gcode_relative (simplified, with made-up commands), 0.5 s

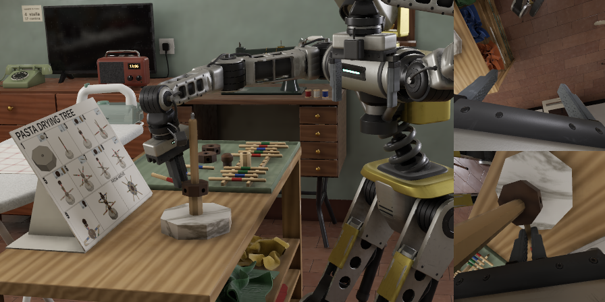R 536 -63 904, -25 -8 -97, 92 29 -26, 9. L 300 345 1135, 0 0 -100, -42 91 0, 110. Base. Camera 1076 1549 1391, -37 -90 -24, -92 39 -4

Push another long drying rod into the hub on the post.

T1 G91 G1 X0.0 Y0.1 Z2.0 A0.0 B0.0 C0.0 S23.7
